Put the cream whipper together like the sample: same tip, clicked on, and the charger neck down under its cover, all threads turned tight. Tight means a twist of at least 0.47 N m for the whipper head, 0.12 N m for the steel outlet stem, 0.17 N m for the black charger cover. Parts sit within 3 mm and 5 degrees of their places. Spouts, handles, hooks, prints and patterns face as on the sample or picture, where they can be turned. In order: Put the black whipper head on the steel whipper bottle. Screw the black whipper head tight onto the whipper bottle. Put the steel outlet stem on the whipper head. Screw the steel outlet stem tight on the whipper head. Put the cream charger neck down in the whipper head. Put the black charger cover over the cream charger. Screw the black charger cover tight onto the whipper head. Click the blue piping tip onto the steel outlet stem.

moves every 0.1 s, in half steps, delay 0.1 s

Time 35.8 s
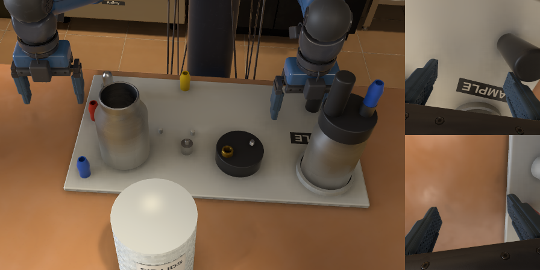C550 R433676420500600500600500505094e456641493 L556676415500600500600500505094e569638491

hold
B501500494
B504500479
B507500462
B509500454
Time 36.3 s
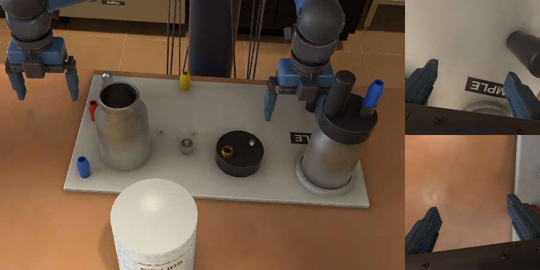C550 R428676423500600500600500501094e455641494 L551676413500600500600500501094e567638489

B508501457
B506501471
hold
hold
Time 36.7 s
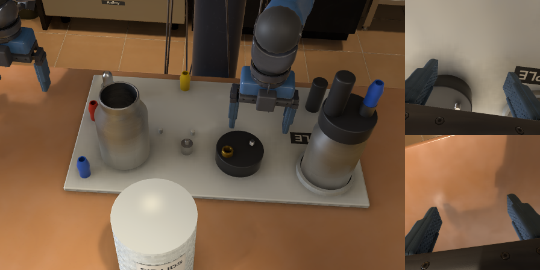C550 R413677431500600500600500490094e449641499 L535677406500600500600500490094e559638480

hold
hold
hold
hold
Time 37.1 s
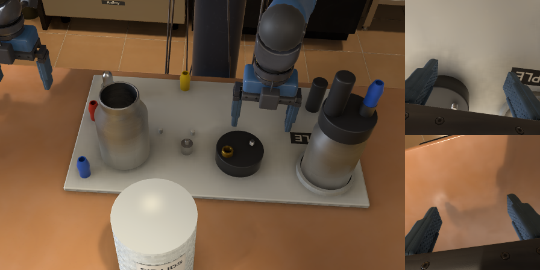C550 R415676431500600500600500490094e449641499 L536676407500600500600500491094e560638480

hold
hold
hold
L495492503494510501500
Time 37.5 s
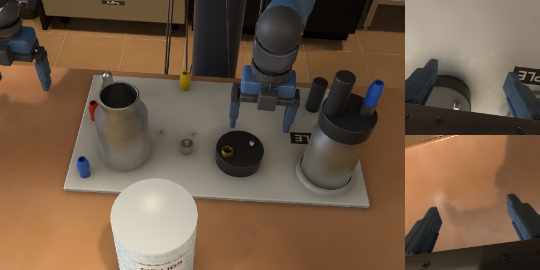C550 R414677431500600500600500490094e448641499 L536676407500600500600500490094e559638480

L486486502487524502500
L476478505479542501500
L467472505471558500500
L461470506468564498500
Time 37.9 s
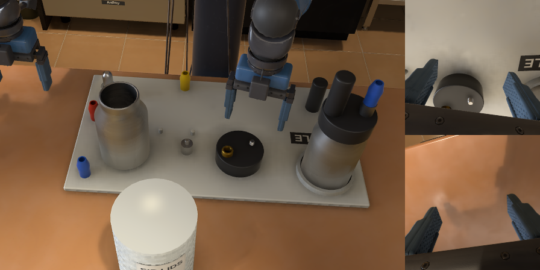C550 R414677431500600500600500490094e449641499 L532673407497599488594498467094e559640484

R501498502 L460470504466564494500
L460474504464564491500
R502498499 L457480503463564489500
R509492496496502500500 L456484501462564485500
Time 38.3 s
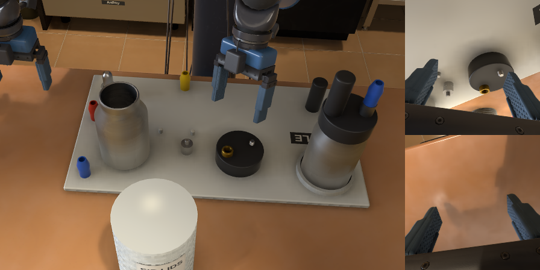C550 R414676431500600500600500490094e449641499 L523667408491593465567480429094e559644493

R521484492490504498500 L456484501460562482500
R538470486485508496500 L456486501460560477500
R554456478480512494500 L456488501458558473500
R572444474475514494500 L454490502457556472500
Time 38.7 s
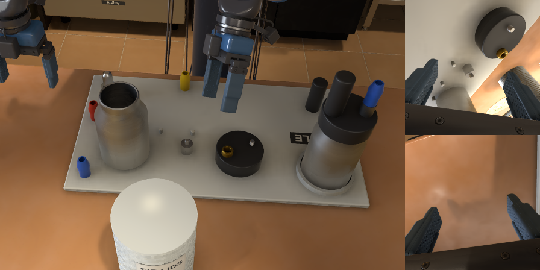C550 R421671428502600491599497486094e450642500 L513664408483582445524449417094e561647503

R582438472474514492500 L454492502456554468500
R585438470475512490500 L455492499456550464500
R586440472480510490500 L455492499455546462500
R591446472485506492500 L453492500454544460500
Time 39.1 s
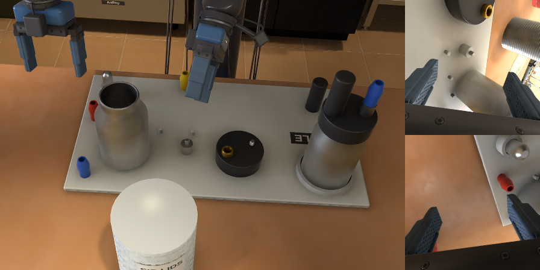C550 R438658422505596472597488477094e455644503 L503662408477565428477424439094e563648510

R593452473488504493500 L453492500453542458500
R596462474489500496500 L455496499451538455500
R601470474493496499500 L455494499451534453500
R602476473496490502500 L455494499450530451500
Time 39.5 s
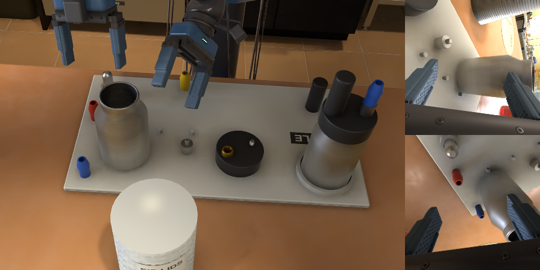C550 R459648416508593464596483477094e461643500 L492660408471545415437425481094e564649514

R602482473499486503500 L454494498451528448500
R604490472501482506500 L451494495449524445500
R605496469504478509500 L449494491447520441500
R600504467508470512500 L457498490453516443500
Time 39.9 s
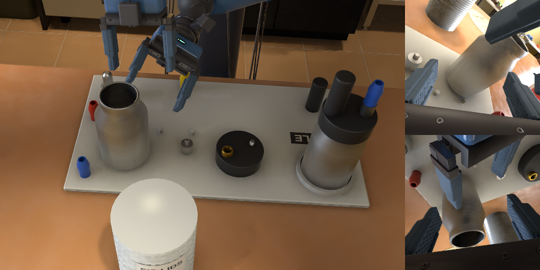C550 R482645410508593465598487488094e469641494 L482659407468523408412457520094e562649514

R597512467512462516500 L464498486459512447500
R594522464514454520500 L475496485472508460500
R591528463516448519500 L488498488483504475500
R586538463519440517500 L497500493
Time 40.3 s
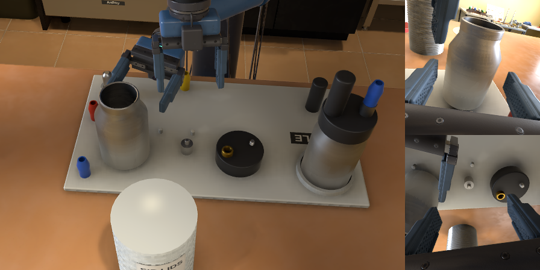C550 R503649402504597476598500518094e480633484 L475659405466510407406496534094e557648510

R580546464521436516500
R568552465519436513500 L500498500500500500500
R556554469517438507500
R540552476512446503500
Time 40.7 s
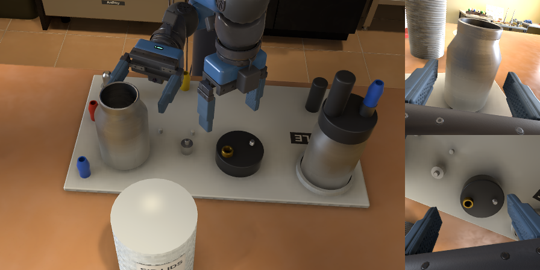C550 R520660394500600493579505561094e490621472 L475659404466509406406500534094e557647510

R525546483509456500500
R513536489506470499500
R505522493503482501500
R501510497500492500500
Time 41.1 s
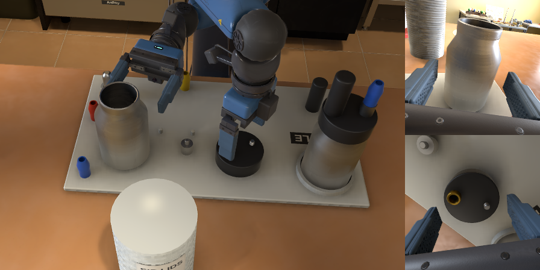C550 R525669391500600500558500582094e495611465 L475659404466509406406500534094e557647510

hold
hold
R500500500
hold
R500506500
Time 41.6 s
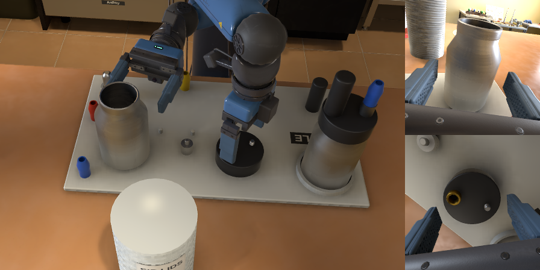C550 R525670391500600500556500583094e495610465 L475659404466509406406500534094e557647510

R498514501
R498528501
R497536499
R497534499
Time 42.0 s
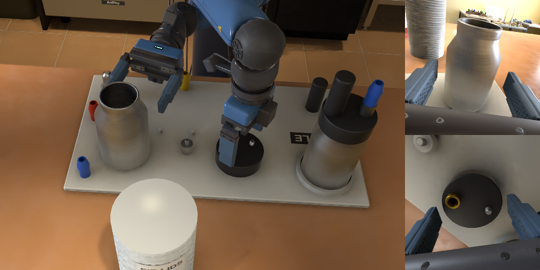C550 R525673391500600500556500583094e495610465 L475659404466509406406500534094e557647510

R500530500
R501522502
R501514502500500500492
R500508500
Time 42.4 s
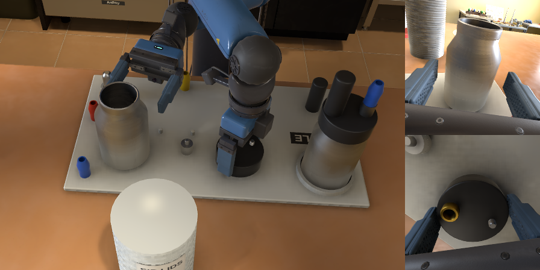C550 R525680391500600500556500583094e495609464 L475659404466509406406500534094e557647510

hold
hold
R500498500
R500488500500498500500
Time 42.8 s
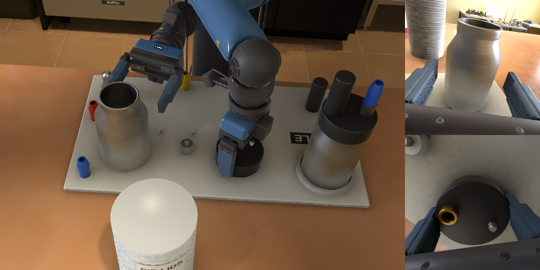C550 R525681391500600500556500583090e495609464 L475659404466509406406500534094e557647510

R500474500500492500500
R503456496500464500500
R505438493500434500500
R508428489500414500500
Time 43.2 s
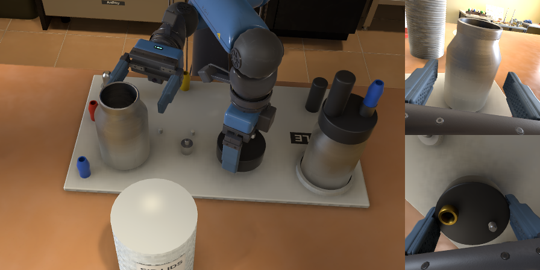C550 R525674390500600500539500592090e495609464 L475659404466509406406500534094e557647510

R507426488500404500500
R509426487500400500500
R511428486500398500500
R510428484500398500500
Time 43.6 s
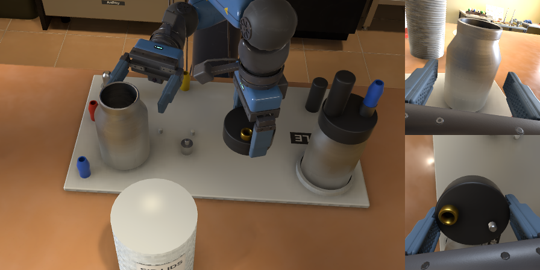C550 R527658387500600500467500595090e496605461 L475659404466509406406500534094e557647510

R510430484500400500500
R511436486500400500500
R511440486498400501500
R509448487498404501500
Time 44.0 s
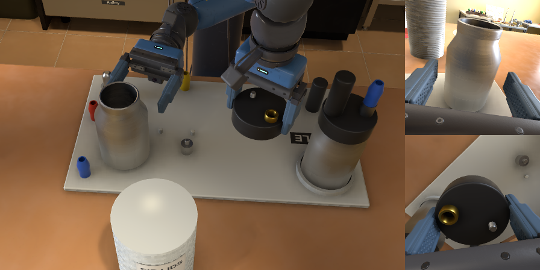C550 R530643383500600500411500545090e498595457 L475659404466509406406500534094e557647510

R506460490500412500500
R504476494500432500500
R503492496500454500500
R502500499500476500500
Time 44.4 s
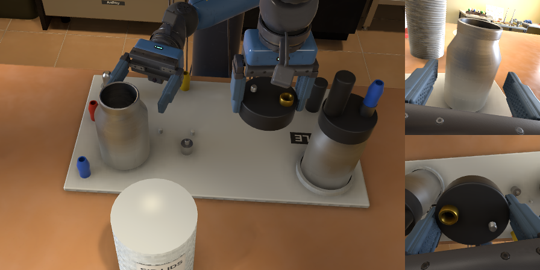C550 R531636381500600500401500488090e500588455 L475659404466509406406500534094e557647510

hold
R500498500500498500500
R500498500
hold
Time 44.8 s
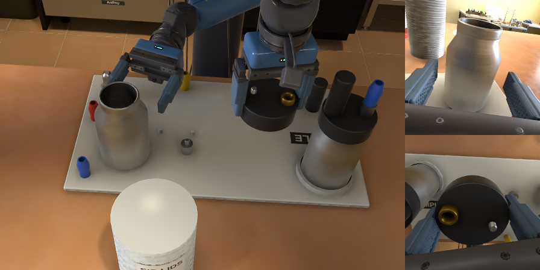C550 R531636381500600500402500481090e500587454 L475659404466509406406500534094e557647510

L500500500
L497502490
L491502478
L486502467
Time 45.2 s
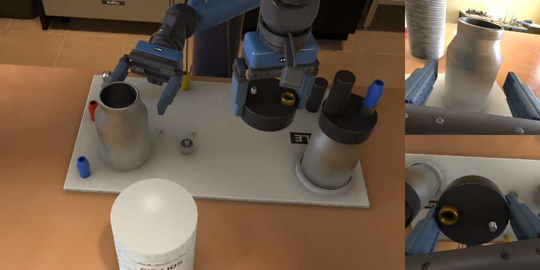C550 R531636381500600500402500481090e500587454 L475659402466509406406500534094e556647509

L485504460
L488504466
L491502476
L493502481
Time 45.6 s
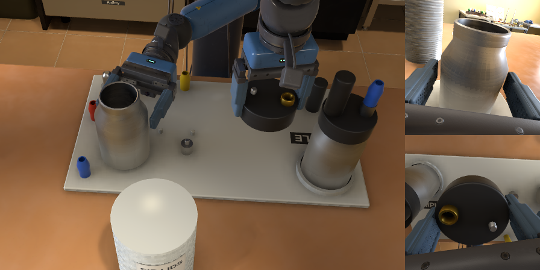C550 R531636381500600500402500481090e500587454 L472660395466509406406500534094e551645503

L493502481
L494500483
L495500485
L497502493
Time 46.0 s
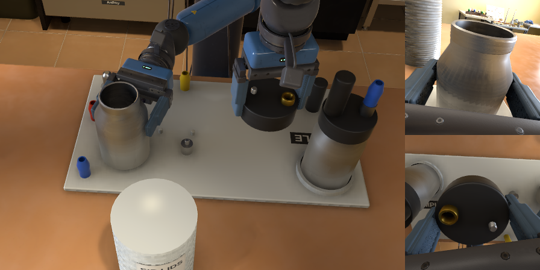C550 R531636381500600500402500481090e500587454 L470660391466509406406500534094e548643500

hold
hold
L501498502500500500460
L501498502500500500460
L500498500500500500460
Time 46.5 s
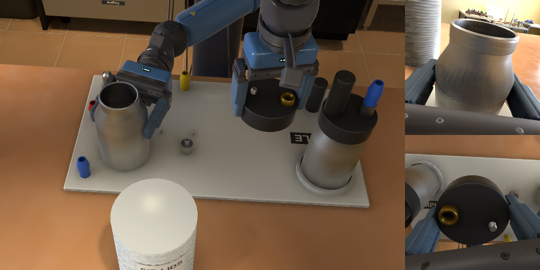C550 R531636381500600500402500481090e500587454 L470661390466509406406500534094e547643499

hold
L500500500500500500490
L500500500500500500490
L500500500500500500490
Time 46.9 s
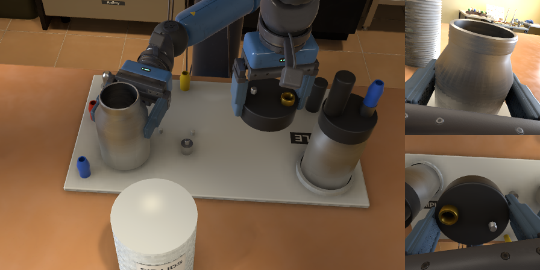C550 R531636381500600500402500481090e500587454 L470660390466509406406500534091e547643499

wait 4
L502490499
L508480494498498496500
L522466481498496492500
L536460469496494487500
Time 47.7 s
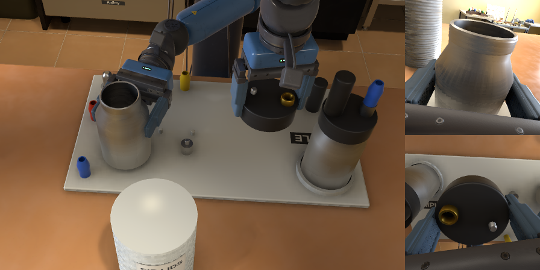C550 R531636381500600500402500481090e500587454 L471659389467509406406501534091e548643499

L549460463494492483500
L555464462496490482500
L561472462496490482500
L565482464497490484500
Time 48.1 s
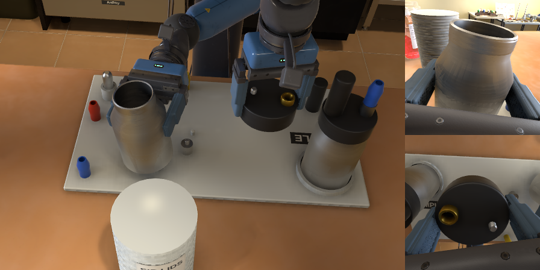C550 R531636381500600500402500481090e500587454 L481651381473511404405514528091e550643497

L568494467497488488500
L570500471497488495500
L570512475498488505500
L567522483499486516500
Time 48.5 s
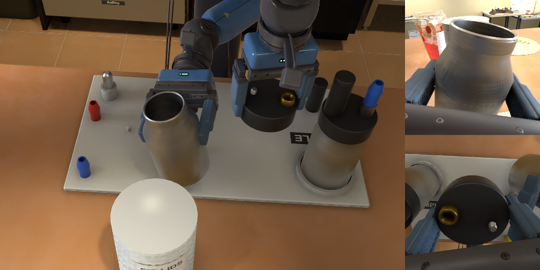C550 R531636381500600500402500481090e500587454 L495650373482511402405523520091e553643496

L567528497501486524500
L568526507501488530500
L570518517501490524500
L569510524499490516500
